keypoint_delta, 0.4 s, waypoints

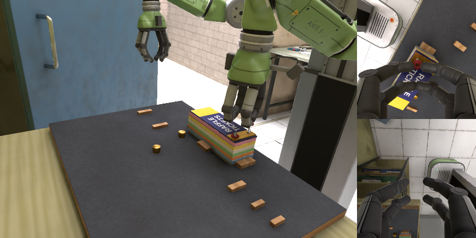R -74 219 939, 7 99 -12, 83 0 56, 23, tips 18 -20 147, 18 20 147, -18 20 147, -18 -20 147. L 142 240 499, -1 100 0, -48 0 -87, 9, tips 18 13 131, 18 -12 131, -18 -6 130, -18 6 130. Base. Camera 1235, 2 43 90, 100 -6 0

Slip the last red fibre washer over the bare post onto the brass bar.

R499500500505501503497501498t500500500i500500500m500500500r500500500 L501504499506500507497500491t500495498i500507497m500503498r500497498 B500500500
